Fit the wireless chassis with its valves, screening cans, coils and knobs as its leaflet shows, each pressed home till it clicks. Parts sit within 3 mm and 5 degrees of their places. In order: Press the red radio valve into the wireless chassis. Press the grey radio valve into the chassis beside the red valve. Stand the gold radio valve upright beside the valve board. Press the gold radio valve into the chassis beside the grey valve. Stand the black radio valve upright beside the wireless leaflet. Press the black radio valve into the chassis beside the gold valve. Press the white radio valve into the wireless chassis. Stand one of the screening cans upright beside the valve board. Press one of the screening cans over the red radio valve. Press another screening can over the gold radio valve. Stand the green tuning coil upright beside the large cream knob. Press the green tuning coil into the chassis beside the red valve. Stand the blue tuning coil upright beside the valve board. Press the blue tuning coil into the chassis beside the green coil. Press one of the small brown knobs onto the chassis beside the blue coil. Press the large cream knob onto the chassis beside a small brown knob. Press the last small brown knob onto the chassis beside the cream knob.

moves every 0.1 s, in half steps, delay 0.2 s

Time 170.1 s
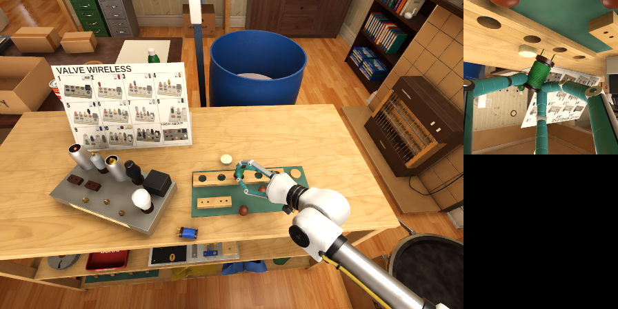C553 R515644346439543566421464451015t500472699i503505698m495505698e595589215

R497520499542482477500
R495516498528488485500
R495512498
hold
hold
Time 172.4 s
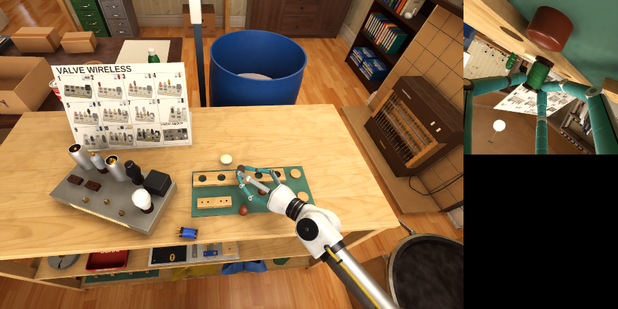C553 R516653347434530569427499431018t500470699i503506699m493506699e590610211

Rt500491500i512506500m488506500
R500496500499500498500t500486501i523510501m478512501
R501490502491502489500t500489501i522510501m480510501
R499486503480502480500t500496501i515506501m488506501e522398545
R493482505467500471500t500502500e521370567
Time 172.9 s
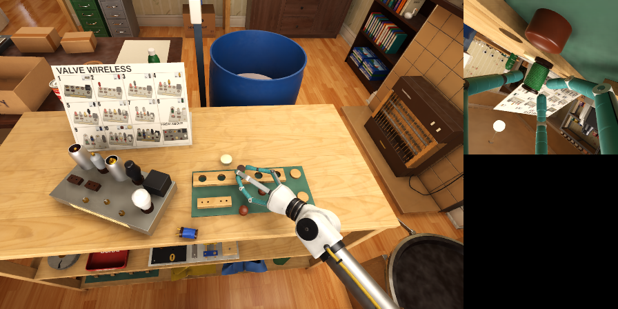C553 R516654347434530569427498431041t500461699i516512698m481512699e590610211

R486484508459500466500t500504500e509392575
R485484511449504459500t500504500e498418584
R486486513443508455500t500504500e486444598
R488486516439510450500t500504500e474458616
R490486517436512449500t500504500
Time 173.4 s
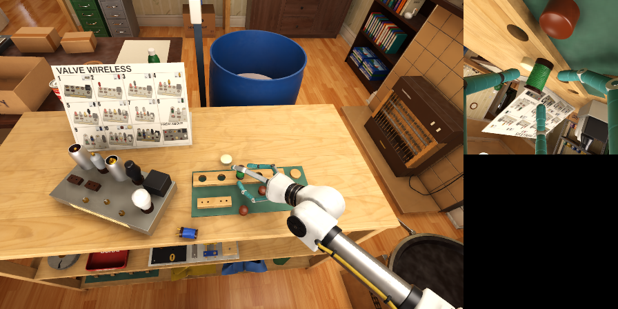C553 R516653348442555560427497431061t500459699i530518699m469518700e594590222

R490486517436514449500
R490488517436518449500t500501500
R489490514439520450500
R489492514442520453500
R488492512448522457500
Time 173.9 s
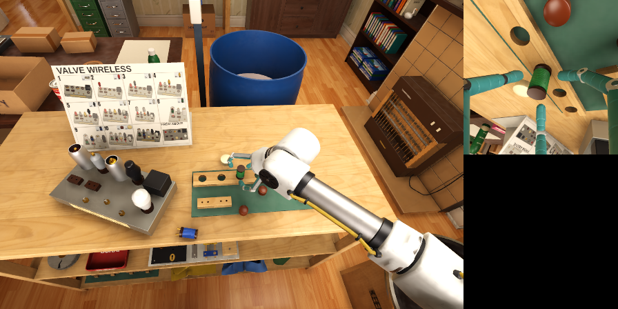C553 R517654350469589533421495439058t500464700i530518699m469518700e586582247

R489494509457520462500
R491494504471516473500
hold
hold
hold
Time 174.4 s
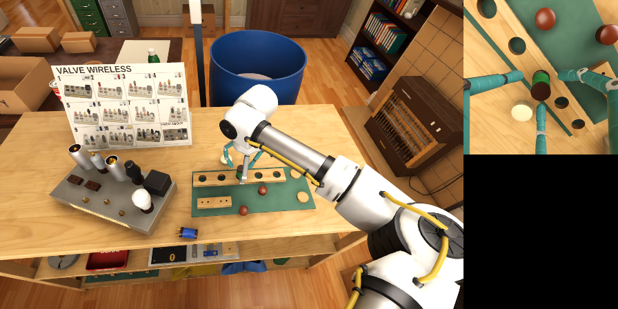C553 R517654351497600503412499452058t500464700i530518699m469518700e570577272

hold
hold
Rt500505500i496497500m504497500
Rt500511500i491495500m509494500
Rt500512500i490494500m510494500
Rt500512500i490494500m511494500
